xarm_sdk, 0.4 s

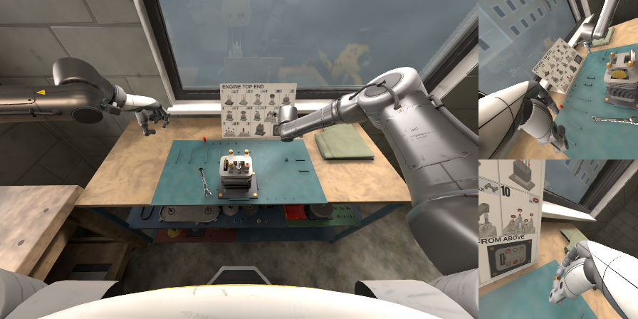R 783 -292 69, 7 -1 -100, 50 -87 5, 0, tips 18 39 123, 19 63 124, 7 48 68, -11 46 60. L 581 288 296, 0 0 -100, -81 58 0, 13, tips 16 -30 123, 18 -72 124, 7 -47 80, -11 -44 71. Base. Head 0 50. Camera 134 2 668, 64 0 -77, 0 -100 0
right.set_servo_cartesian([782.8, -292.1, 69.3, 177.3, -3.2, 30.1])
right.set_gripper_position(0)
right.move_thumb(17.7, 39.0, 122.5)
right.move_index(19.0, 62.6, 124.3)
right.move_middle(6.9, 47.8, 68.4)
right.move_ring(-10.7, 45.6, 60.1)
left.set_servo_cartesian([580.9, 287.6, 296.4, 179.8, -0.3, -125.6])
left.set_gripper_position(110)
left.move_thumb(16.2, -29.6, 122.6)
left.move_index(17.9, -71.7, 124.0)
left.move_middle(7.1, -46.8, 79.6)
left.move_ring(-10.9, -43.6, 71.2)
base.move(0.0, 0.0, 0.0)
head.move(-0.1, 50.0)

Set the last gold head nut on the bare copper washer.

right.set_servo_cartesian([711.9, -227.4, 124.9, 177.8, -3.2, 56.6])
right.move_thumb(18.7, 49.8, 119.0)
right.move_index(20.8, 51.8, 119.4)
right.move_middle(6.9, 47.8, 68.3)
right.move_ring(-10.6, 45.6, 60.0)
left.set_servo_cartesian([580.9, 286.9, 296.7, 179.8, -0.2, -125.5])
left.set_gripper_position(105)
left.move_thumb(16.3, -29.5, 122.6)
left.move_index(17.9, -71.5, 123.9)
left.move_middle(7.1, -46.8, 79.7)
base.move(-0.1, 0.2, 0.0)
